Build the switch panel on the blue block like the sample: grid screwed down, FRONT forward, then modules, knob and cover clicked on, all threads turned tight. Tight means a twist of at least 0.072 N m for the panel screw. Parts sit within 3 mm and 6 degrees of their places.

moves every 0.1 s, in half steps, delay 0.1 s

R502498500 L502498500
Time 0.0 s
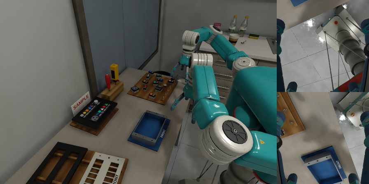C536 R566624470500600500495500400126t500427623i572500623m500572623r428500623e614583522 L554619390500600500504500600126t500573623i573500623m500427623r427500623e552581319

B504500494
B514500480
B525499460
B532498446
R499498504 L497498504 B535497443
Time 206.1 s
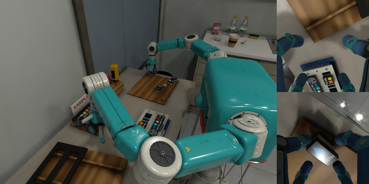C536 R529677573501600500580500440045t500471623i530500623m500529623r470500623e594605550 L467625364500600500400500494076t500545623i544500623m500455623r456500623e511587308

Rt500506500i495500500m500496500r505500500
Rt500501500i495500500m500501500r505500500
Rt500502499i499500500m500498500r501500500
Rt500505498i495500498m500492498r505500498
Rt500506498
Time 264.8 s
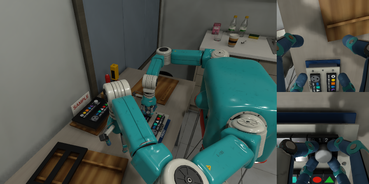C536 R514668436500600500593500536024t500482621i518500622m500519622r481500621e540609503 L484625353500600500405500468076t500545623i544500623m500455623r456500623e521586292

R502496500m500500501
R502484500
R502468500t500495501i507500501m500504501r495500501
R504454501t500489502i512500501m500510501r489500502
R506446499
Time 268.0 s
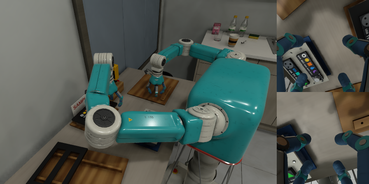C536 R527655469500600500600500497050t500468623i532500623m500532623r468500623e576602521 L466625405500600500400500508076t500545623i544500623m500455623r456500623e476586334

hold
hold
hold
R502488512 L491504490500514500500t500495500i495500500m500505500r505500500 B500500500
R505476529 L479512480500530500500
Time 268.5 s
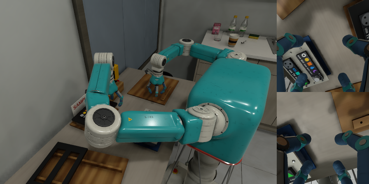C536 R527655469500600500600500496050t500468623i532500623m500532623r468500623e576602521 L466625405500600500400500509076t500545623i544500623m500455623r456500623e476586335

R511460544 L467522466500548500500t500495500m500505500r505500500
R507454554 L449532455500564500500i495500500m500505500r505500500
R502462549 L442540450500574500500t500495499i493500499m500507499r507500499
R503472533 L442538446502578500500t500499500i499500500m500501500r501500500
R506484515 L442538446502578500500i502500500r498500500
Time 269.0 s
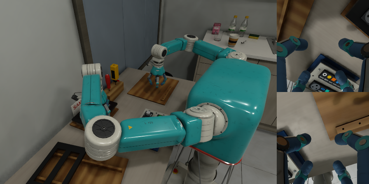C536 R529646481499600500600501496050t500468623i532500623m500532623r468500623e584597526 L454633395500600500419500559060t500537623i536500623m500464623r464500623e477590328

L442540448502580500500
R502498500 L441540452500582500500
R502498500 L439540451500582502500
L442538450502580502500
L442538450502580502500
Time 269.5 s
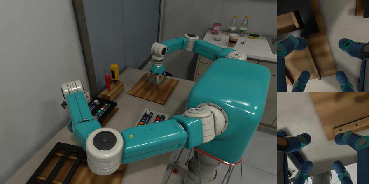C536 R529645483500600500600500496050t500468623i532500623m500532623r468500623e584596528 L436646379500600500486500599063t500538623i539500623m500462623r461500623e479596320

R502498500 L439540451500582500500
L439540451500582500500
L440540449502580502500e495514505
L442538450502580502500
L443536452502578502500
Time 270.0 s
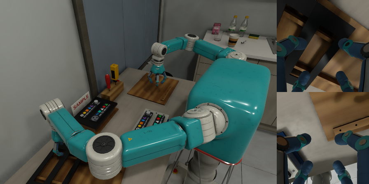C536 R529645483500600500600500496050t500468623i532500623m500532623r468500623e584597528 L422656367500600500550500587063t500538623i539500623m500462623r461500623e478600321

L449536455500572502500
L461530465500554502500
L475520478500534502500
L489512490500518500500
L498508498
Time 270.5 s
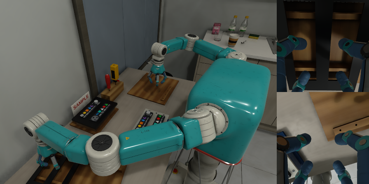C536 R529645483500600500600500496050t500468623i532500623m500532623r468500623e584597528 L411665358500600500586500552063t500538623i539500623m500462623r461500623e476605327

L500504500
L500504500
hold
hold
L502496498
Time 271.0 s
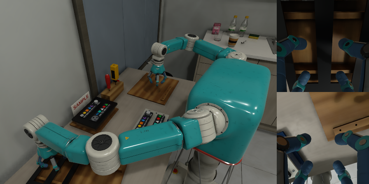C536 R529645483500600500600500496050t500468623i532500623m500532623r468500623e584597528 L411666358501600500586500551063t500538623i539500623m500462623r461500623e476606327

hold
L502498498m500501500r501500500
L504510499t500495499i494500499m500507499r506500499
L505522497t500498500i498500500m500502500r502500500
L505526497t500494499i492500499m500507499r507500499
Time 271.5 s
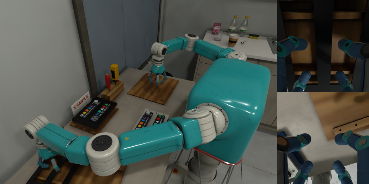C536 R529645483500600500600500496050t500468623i532500623m500532623r468500623e584597528 L411669357501600500586500551057t500535623i536500623m500465623r464500623e476607327

L503522496t500501501i500500501m500498501r499500501
L502520498500498502500t500501500
L502518498
L502510498t500501500m500499500r499500500
Li501500500
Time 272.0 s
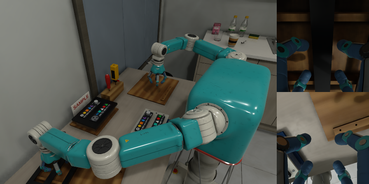C536 R529645483500600500600500496050t500468623i532500623m500532623r468500623e584597528 L411675357500600500585500552058t500536623i535500623m500464624r464500623e476609327

hold
Lt500496500i495500500m500505500r505500500
Lt500495500
Lt500495500i494500500m500506500r505500500
Lt500495500i494500500m500506500r505500500
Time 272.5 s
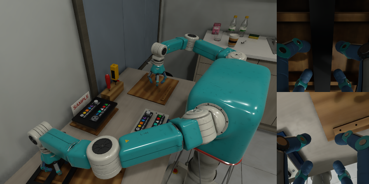C536 R529645483500600500600500496050t500468623i532500623m500532623r468500623e584597528 L411675357500600500585500552049t500531623i531500623m500469623r468500623e476609327

Lt500495500i494500500m500506500r505500500
Lt500495500i494500500m500506500r505500500
Lt500495500i494500500m500506500r505500500
Lt500499499i498500499m500502499r502500499
Lt500494498i490500496m500510496r509500497
Lt500489495i483500492m500517492r516500493
L502494500t500486494i479500490m500521490r520500491
L502478500i480500492m500519492
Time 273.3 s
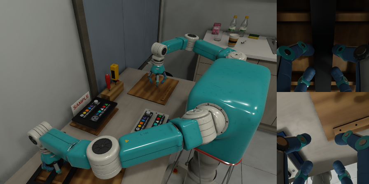C536 R529645483500600500600500496050t500468623i532500623m500532623r468500623e584597528 L411675357500600500585500552037t500526623i525500623m500475623r474500623e476609327

L508462501i481500492
L533452508500502500500
L562454517
L585468523500504500500
L599484529500504498500
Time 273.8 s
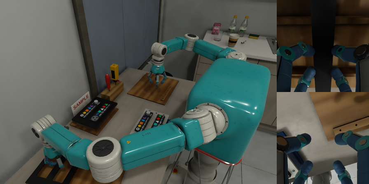C536 R529645483500600500600500496050t500468623i532500623m500532623r468500623e584597528 L418666359500600499586501551036t500525622i524500623m500476622r475500622e479604320

L604492530500504498500
L604492532500504500500
L602490531500506500500
L604490534500506498500
L599492537500504498500
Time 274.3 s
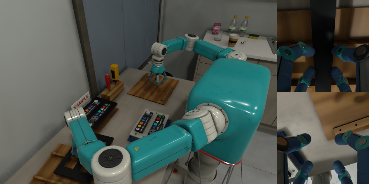C536 R529645483500600500600500496050t500468623i532500623m500532623r468500623e584597528 L447664368499600499588501547036t500525622i524500623m500476622r475500622e486597308

L599492541500504498500
L598490547500504500500
L595490551500506500500
L590490554e479510531
Re502494502 L588492555500504498500e472512544
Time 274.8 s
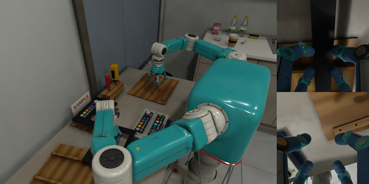C536 R529645483500600500600500496050t500468623i532500623m500532623r468500623e584597528 L470662379499600500590501544036t500525622i524500623m500476622r475500622e485597309

L585492559500504500500
L587492563500506500500
R500494500500500500500 L580488568
R502496498 L579492570500504498500
L579492570500504498500
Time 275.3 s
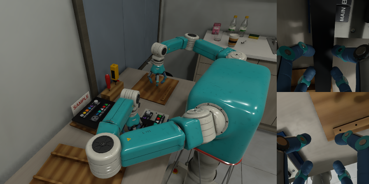C536 R529645483500600500600500496050t500468623i532500623m500532623r468500623e584596528 L495660398500600500592500540036t500525622i524500623m500476622r475500622e475605331

L577492570500504500500
L574490567500504500500
L565492560500504500500
L548496543
L530502527502502500500
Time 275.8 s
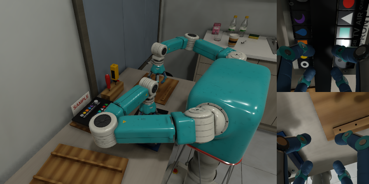C536 R529645483500600500600500496050t500468623i532500623m500532623r468500623e584596528 L514659416500600500593500537036t500525622i524500623m500476622r475500622e473610358

L514504513
L506506503
L502506498
L500504498
hold
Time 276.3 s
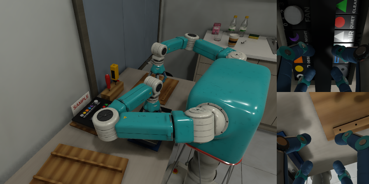C536 R529645483500600500600500496050t500468623i532500623m500532623r468500623e584596528 L517661418500600500593500536036t500525622i524500623m500476622r475500622e473612361

Lt500487495i481501492r518501493
hold
Li481501492r518501493
L502498500i481501492r518501493
L502504502i481501492r518501493
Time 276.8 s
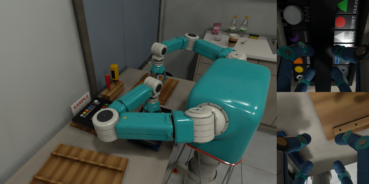C536 R529645483500600500600500496050t500468623i532500623m500532623r468500623e584596528 L517661418500600501593500536036t500525622i524500623m500476622r475500622e473612361

L499510506i481501492r518501493
L499516504i481501492r518501492
L500520502i481501492r518501492
L502516498i481501492r518501492
L502508498i481501492r518501493
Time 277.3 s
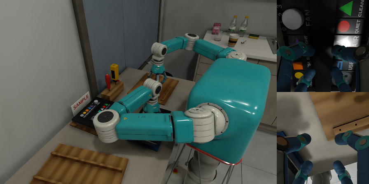C536 R529645483500600500600500496050t500468623i532500623m500532623r468500623e584596528 L516665420500600500593500536036t500525622i524500623m500476622r475500622e473614361

L502504500i481501492r518501493
L502506500t500490497i486501495m500514495r514501495
Lt500497499i495500499m500505499r505500499
Lt500501500i501500500m500499500r499500500
Lt500502500i502500500m500498500r498500500
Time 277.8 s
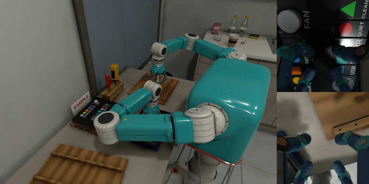C536 R529645483500600500600500496050t500468623i532500623m500532623r468500623e584596528 L516667420500600501593500536038t500526623i525500623m500475623r474500623e474616361

Lt500503500i503500500m500497500r497500500
Lt500503500i504500500m500496500r496500500
Lt500505500i508500500m500493500r494500500
Lt500505500i508500500m500492500r493500500
Lt500503500i508500500m500492500r494500500
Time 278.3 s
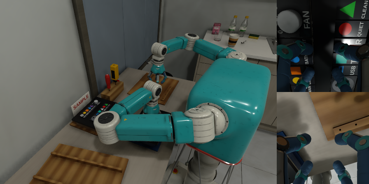C536 R529645483500600500600500496050t500468623i532500623m500532623r468500623e584596528 L516667420500600501593500536046t500531623i529500623m500471623r470500623e474616361

Lm500494501r495500501
L500496498t500505500i509500500m500491500r492500500
L500488498500498500500t500513500i518500500m500482500r482500500
L500480498500494500500t500521500i520500500m500476499r477500499
L502482500500486500500t500525500i522500500m500477500r476500500
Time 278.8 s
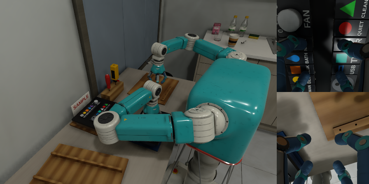C536 R529645483500600500600500496050t500468623i532500623m500532623r468500623e584596528 L516667419500600500593500537067t500539623i542500623m500459623r459500623e473615361

L502490500500476500500t500524500i522500500m500478500r478500500
L502496500500470500500
L500498498500468500500t500508500m500493500
L500496498500466500500t500503500
L502496498500464500500t500501500
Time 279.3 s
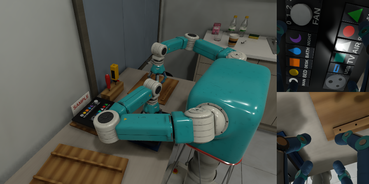C536 R529645483500600500600500496050t500468623i532500623m500532623r468500623e584596528 L516665419500600500581499558126t500570624i571500623m500429623r429500623e473615361

L502496500500466500500
L502496500500466500500e501496504
L502496500500466500500
L502496500500466502500
L502496498500468502500
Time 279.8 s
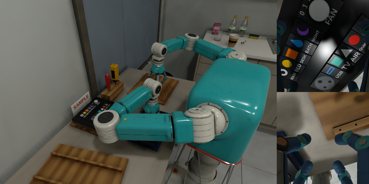C536 R529645483500600500600500496050t500468623i532500623m500532623r468500623e584596528 L516664420500600500558499581126t500571623i571500623m500429623r429500623e473615362

L500496498500472500500
L500496498500478500500
L500498500500486500500
L502498500500494500500
hold
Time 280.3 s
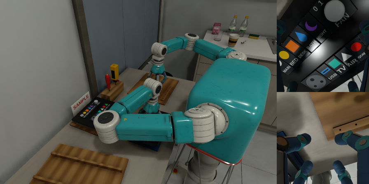C536 R529645483500600500600500496050t500468623i532500623m500532623r468500623e584596528 L516664420500600500541500591126t500571623i571500623m500429623r429500623e474615361

hold
L502506498
L502518498
L500522500
L500520500
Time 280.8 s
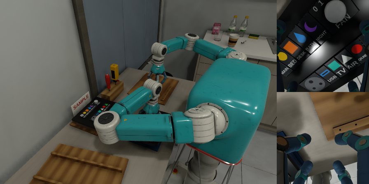C536 R529645483500600500600500496050t500468623i532500623m500532623r468500623e584596528 L516667420500600500540500591126t500571623i571500623m500429623r429500623e474617361

L502518498
L502516498
L502524498
L502530498
L502530498
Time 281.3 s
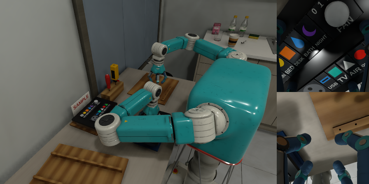C536 R529645483500600500600500496050t500468623i532500623m500532623r468500623e584596528 L516669420500600501541499591126t500571623i571500623m500428623r429500623e474618361

L502528498i499500501m500502501r501500501
L503518496
L503508496m500503502
L503494496r502500501
L503480496t500500499i498500500m500503501
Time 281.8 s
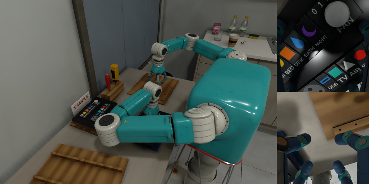C536 R529645483500600500600500496050t500468623i532500623m500532623r468500623e584596528 L516669420500600501540499591126t500571623i572500623m500428623r429500623e474618361

L502472498i498500500
L500472500i500500499m500500499r500500499
L500482498
Lt500500501i501500500
Lm500499500r499500500
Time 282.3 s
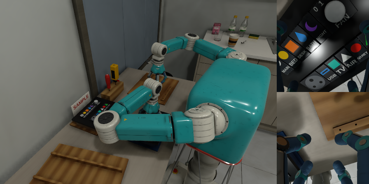C536 R529645483500600500600500496050t500468623i532500623m500532623r468500623e584596528 L516664420500600500540500591126t500571622i570500623m500430623r430500623e474615361

Lm500499500
L502496500
L500482498
L497466495
L486446487
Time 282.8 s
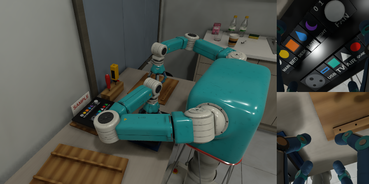C536 R529645483500600500600500496050t500468623i532500623m500532623r468500623e584596528 L516663420500600500540500591126t500571623i571500623m500429623r429500623e473614362

L473432477
L453434464
L441446454
L439456453
L443460456
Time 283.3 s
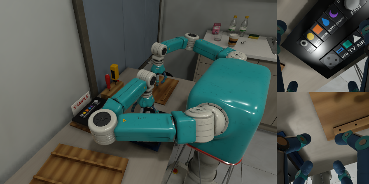C536 R529645483500600500600500496050t500468623i532500623m500532623r468500623e584596528 L505647411500600500540500592126t500571623i571500623m500429623r429500623e472603345

L455470466
L471480477
L486488489
hold
hold
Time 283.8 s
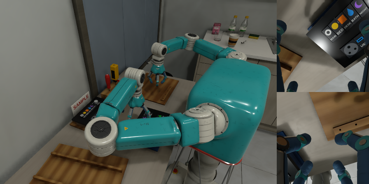C536 R529645483500600500600500496050t500468623i532500623m500532623r468500623e584596528 L496641405500600500540500592126t500571623i571500623m500429623r429500623e474599337

L502498498
hold
hold
hold
hold
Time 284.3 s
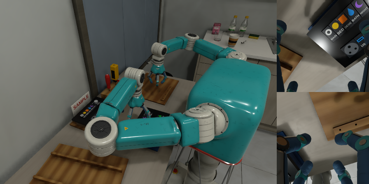C536 R529645483500600500600500496050t500468623i532500623m500532623r468500623e584596528 L496641405500600500540500592126t500571623i571500623m500429623r429500623e474599337

hold
hold
hold
hold
hold
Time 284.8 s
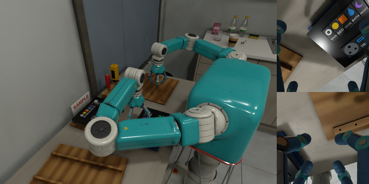C536 R529645483500600500600500496050t500468623i532500623m500532623r468500623e584596528 L496641405500600500540500592126t500571623i571500623m500429623r429500623e474599337

hold
hold
hold
hold
hold
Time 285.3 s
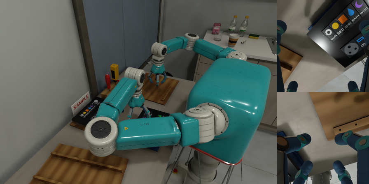C536 R529645483500600500600500496050t500468623i532500623m500532623r468500623e584596528 L496641405500600500540500592126t500571623i571500623m500429623r429500623e474599337

done
